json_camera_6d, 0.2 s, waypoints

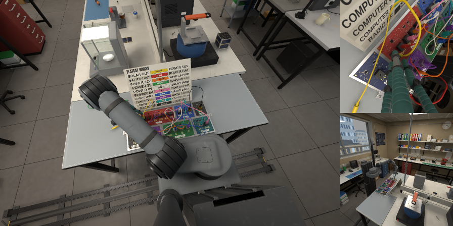R -192 21 866, 49 30 82, 85 -40 -36, 27. Base. Camera 1709, 0 -46 -89
{"arm": {"position": [-0.192, 0.021, 0.866], "rotation": [-0.217, -0.868, 0.447, 0.846, -0.396, -0.358], "gripper": 0.027}, "base": [0.000, 0.000, 0.000]}

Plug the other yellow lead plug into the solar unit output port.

{"arm": {"position": [-0.210, 0.016, 0.846], "rotation": [-0.216, -0.868, 0.447, 0.846, -0.395, -0.358], "gripper": 0.027}, "base": [0.000, 0.000, 0.000]}
